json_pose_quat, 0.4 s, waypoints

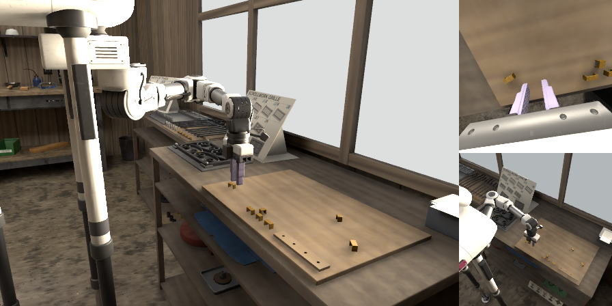R 528 -169 66, -1 0 -100, -3 -100 0, 26. Base. Camera 34 -1001 434, 47 84 -28, 87 -49 1
{"arm": {"position": [0.528, -0.169, 0.066], "rotation": [0.001, -1.000, 0.013, 0.003], "gripper": 0.026}, "base": [0.000, 0.000, 0.000]}

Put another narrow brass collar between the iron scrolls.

{"arm": {"position": [0.500, -0.333, 0.063], "rotation": [0.000, -1.000, 0.022, 0.001]}}
